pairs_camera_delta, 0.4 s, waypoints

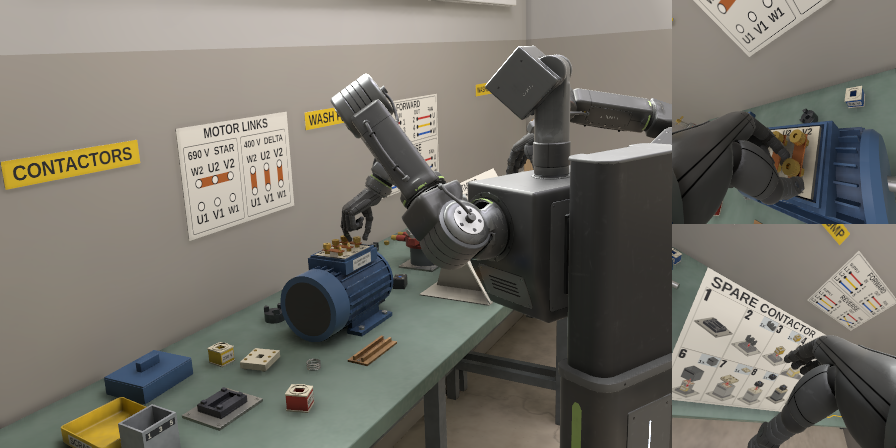R 460 -117 1630, 7 97 23, -50 -17 85, 81, tips 13 -10 103, 18 89 104, 3 90 105, -11 90 102, -24 88 86. L 50 29 1571, 6 97 24, 99 -9 11, 13, tips 13 -22 105, 13 -57 105, 6 -37 62, -8 -34 55, -18 -32 50. Base. Camera 599, -7 -97 -23

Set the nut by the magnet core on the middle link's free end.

R: position x=+0 y=+0 z=+0 | L: position x=+0 y=+0 z=+0 rotation rx=+0.0 ry=+1.0 rz=+0.2 grip=-8 thumb thumb_x=+0 thumb_y=-7 thumb_z=+0 index index_x=+0 index_y=+6 index_z=+0 middle middle_x=+0 middle_y=+1 middle_z=-1 ring ring_x=+0 ring_y=+0 ring_z=+0 little little_x=+0 little_y=+0 little_z=+0 | base forward=+0 left=+0 turn_left=+0.0
